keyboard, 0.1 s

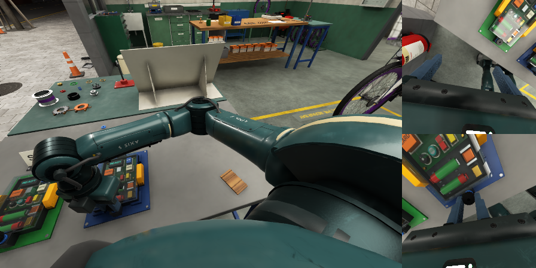R -246 420 155, 1 100 -1, 100 -1 -4, 24. L -568 241 -16, 0 100 0, 80 0 60, 110. Base. Head -37 44. Camera 479, 0 69 72, 100 0 0

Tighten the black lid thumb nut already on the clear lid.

R> f1 e12 x24
